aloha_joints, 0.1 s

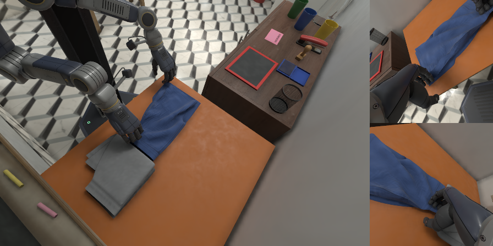R joints -75 1 41 102 -10 -72 19, 390 -20 35, -10 -2 -99, 96 26 -11, 36, tips 15 21 125, 21 73 125, 4 72 126, -13 73 122, -28 75 109. L joints 81 -61 -21 129 6 -54 -60, 229 211 35, -17 -5 -98, -95 -27 18, 36, tips 15 -21 124, 21 -72 125, 4 -72 125, -13 -73 122, -28 -75 109. Torso joints 591. Camera 685 -80 625, -31 36 -88, 60 79 12
[1.417, -1.068, -0.359, 2.247, 0.099, -0.946, -1.053, 0.38, 0.015, -0.021, 0.124, 0.021, -0.072, 0.125, 0.004, -0.072, 0.125, -0.013, -0.073, 0.122, -0.028, -0.075, 0.109, -1.310, 0.009, 0.724, 1.772, -0.171, -1.264, 0.328, 0.38, 0.015, 0.021, 0.125, 0.021, 0.073, 0.125, 0.004, 0.072, 0.126, -0.013, 0.073, 0.122, -0.028, 0.075, 0.109, 0.591]

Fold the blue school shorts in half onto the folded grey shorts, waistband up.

[1.426, -1.078, -0.372, 2.269, 0.066, -0.967, -1.042, 0.40, 0.015, -0.020, 0.124, 0.021, -0.073, 0.125, 0.004, -0.073, 0.125, -0.013, -0.074, 0.122, -0.028, -0.075, 0.109, -1.312, 0.013, 0.718, 1.794, -0.175, -1.305, 0.327, 0.40, 0.015, 0.020, 0.125, 0.021, 0.074, 0.125, 0.004, 0.073, 0.126, -0.013, 0.074, 0.122, -0.028, 0.076, 0.109, 0.591]
